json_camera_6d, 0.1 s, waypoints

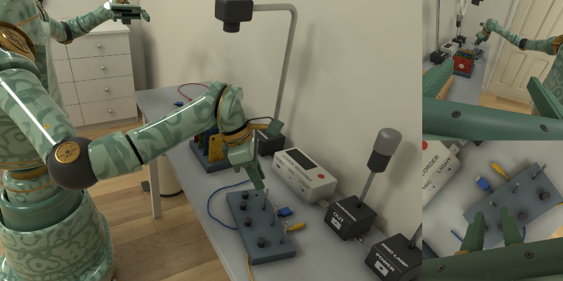R 110 90 671, 41 80 44, -16 54 -82, 24. L -293 -451 1074, 44 57 -70, -89 16 -43, 110. Base. Camera 558, 4 -83 -55
{"right": {"position": [0.110, 0.090, 0.671], "rotation": [0.896, -0.269, -0.352, -0.161, 0.542, -0.825], "gripper": 0.024}, "left": {"position": [-0.293, -0.451, 1.074], "rotation": [0.127, -0.807, -0.577, -0.890, 0.163, -0.425], "gripper": 0.110}, "base": [0.000, 0.000, 0.000]}

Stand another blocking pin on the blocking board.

{"right": {"position": [0.121, 0.111, 0.683], "rotation": [0.896, -0.269, -0.353, -0.162, 0.541, -0.825], "gripper": 0.024}, "left": {"position": [-0.293, -0.451, 1.074], "rotation": [0.127, -0.807, -0.577, -0.890, 0.163, -0.425], "gripper": 0.110}, "base": [0.000, 0.000, 0.000]}
